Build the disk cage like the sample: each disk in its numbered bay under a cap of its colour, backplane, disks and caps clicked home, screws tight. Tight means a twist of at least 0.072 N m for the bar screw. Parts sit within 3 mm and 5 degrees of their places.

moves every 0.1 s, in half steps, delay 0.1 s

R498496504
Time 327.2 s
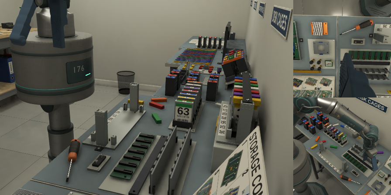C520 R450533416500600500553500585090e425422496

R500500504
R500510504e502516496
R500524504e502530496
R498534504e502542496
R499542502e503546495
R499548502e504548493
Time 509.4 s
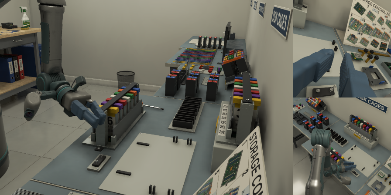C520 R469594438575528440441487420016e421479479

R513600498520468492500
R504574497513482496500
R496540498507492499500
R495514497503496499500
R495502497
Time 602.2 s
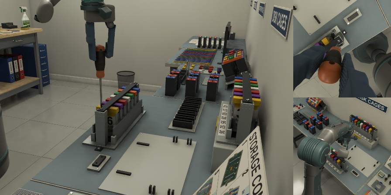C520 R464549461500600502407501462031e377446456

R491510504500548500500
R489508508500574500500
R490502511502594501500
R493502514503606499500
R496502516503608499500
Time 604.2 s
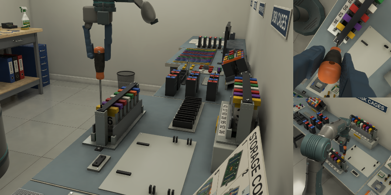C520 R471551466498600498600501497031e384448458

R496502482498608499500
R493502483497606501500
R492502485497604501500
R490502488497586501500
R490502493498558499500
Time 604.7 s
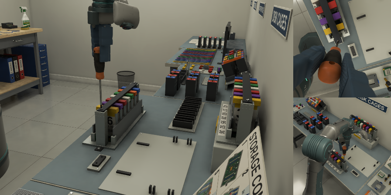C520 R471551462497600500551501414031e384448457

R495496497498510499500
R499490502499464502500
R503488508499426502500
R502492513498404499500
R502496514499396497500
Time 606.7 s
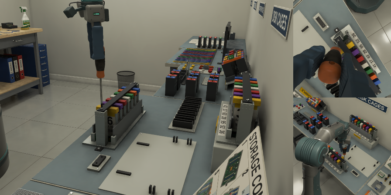C520 R464549467503600501456500590031e375445457

R495498484498394499500
R497496485500394500500
R499496484500394500500
R501498485498398499500
R504498488498416499500
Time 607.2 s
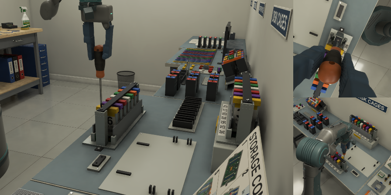C520 R463549463500600503401500510031e376445456

R504496493498438499500
R500496496498466499500
hold
hold
R498496499501500498500
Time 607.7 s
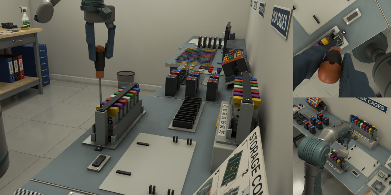C520 R464550461499600502407500462031e377446456

hold
hold
R494504503500516500500
R492510507502536501500
R491508509502556501500
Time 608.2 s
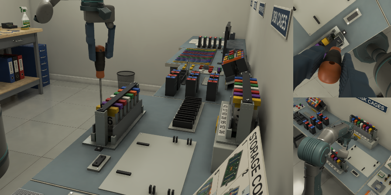C520 R464550461500600502406501467031e377446456

R491502509502572501500
R493502510503578499500
R494502511503580499500
R496502512502580501500
R498502512502580501500
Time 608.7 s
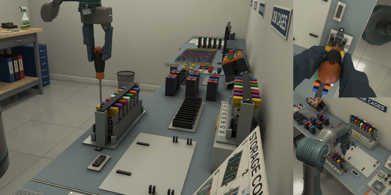C520 R463551464502600502405501531031e375445456

R499502511503580499500
R499502511501580498500
R502502510501580498500
R504502509503580499500
R506502505503580499500
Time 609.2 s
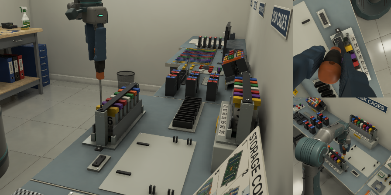C520 R463551467503600500452501588031e375445457

R508502506501580498500
R508502506501580498500
R509502505501580498500
R509502500501580498500
R510502498501580498500
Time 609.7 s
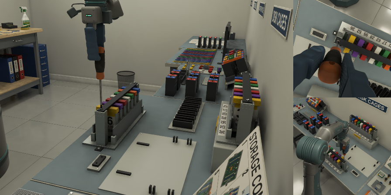C520 R466551469502600498525501597031e378446458

R508502497501582498500
R509502496499582497500
R507502495499580497500
R506502492501580498500
R506502489501580498500
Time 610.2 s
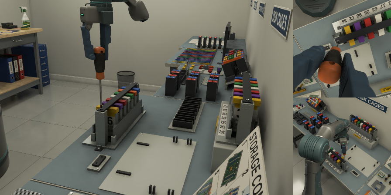C520 R469551468500600497585501553031e382447459

R506502489498580499500
R503502490498580499500
R502502488498580499500
R498500486501580498500
R497500485500580500500
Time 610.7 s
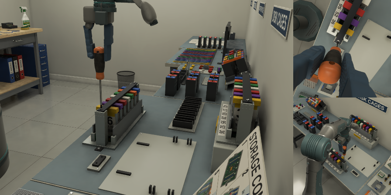C520 R471551466498600497598501480031e385448458

R495500488498582499500
R495500488498582499500
R492500489500580500500
R490502488500576500500
R497496501500490500500
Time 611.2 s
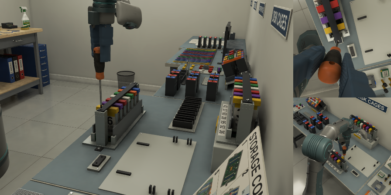C520 R471551463497600499558501418031e385448457

hold
hold
R496498498
hold
hold
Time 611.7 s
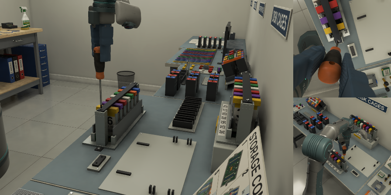C520 R471551463497600499562501421031e385448457

hold
R497498501500498500500
R497494501
R496490498
R496486498
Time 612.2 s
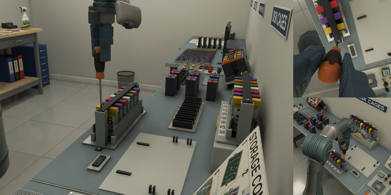C520 R471550463497600499562501422031e385448457

R496486498500498500500
R494490499498490504500
R488498496494480508500
R481510492488460519500
R473520491482440529500
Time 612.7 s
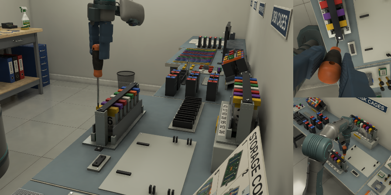C520 R470549462493600495571502429031e385449457

R470528489481428537500
R467530485480424542500
R467528485483422545500
R469528486484422548500
R469528486487424552500
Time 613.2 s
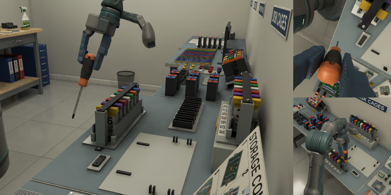C520 R462557459470589465595528489031e397455464

R469528486488426553500
R471528487489426555500
R471528487489426560500
R472528488488430562500
R472528488489432564500
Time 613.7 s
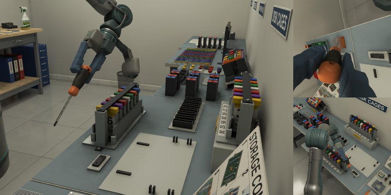C520 R455566455465564432555573541031e406463474

R474532489488434566500
R474538489487436568500
R474552489486438570500
R476562490485440571500
R476570490483442572500
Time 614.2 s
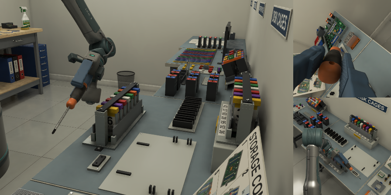C520 R448578452483537409472587540031e412472487

R475572491480444573500
R477572492477446574500
R477572492476448576500
R477574492472450576500
R477574492470452575500
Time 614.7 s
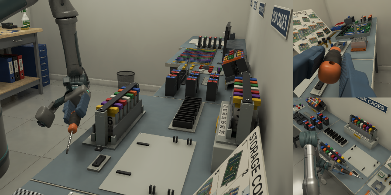C520 R443598450516515402411545492031e419492503

R479574496470458566500
R484570496474466554500
R488556496483478536500
R492538498493490517500
R496522500499496506500
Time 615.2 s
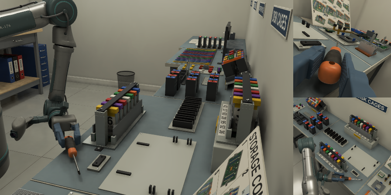C520 R439616449541508409409492459031e422516516

R497512501
R498504499
hold
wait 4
R497496501499500497500
hold
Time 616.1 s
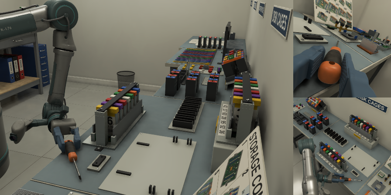C520 R439619449542508410410491458031e422519517

hold
hold
R498498499500500500513
hold
hold
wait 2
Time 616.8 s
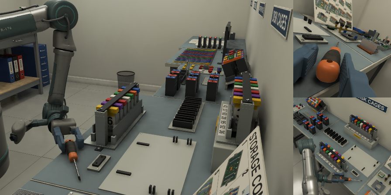C520 R439619449542508410410492458044e422520517

hold
R497496501
R495490502
R491480504
R487464511
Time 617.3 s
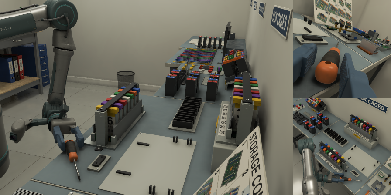C520 R438618450542508409410492458044e422519517

R483444523
R481428533
R477420540500500500526
R474412545
R475416543
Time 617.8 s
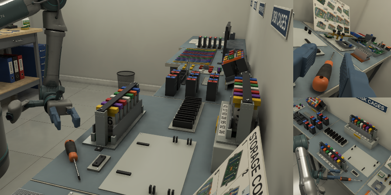C520 R434601458542508410410491457045e412503520

R480432535
R488456523
R494478511498502499500
R497494501
hold
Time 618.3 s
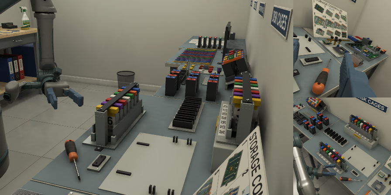C520 R431588465542508409410491458070e400488520

hold
hold
hold
hold
hold
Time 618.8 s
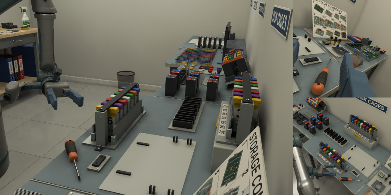C520 R431588465542508409410491458070e401488520

hold
hold
hold
hold
hold
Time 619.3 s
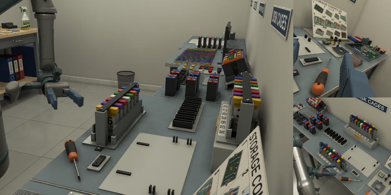C520 R431588465542508409410491458070e401488520

done
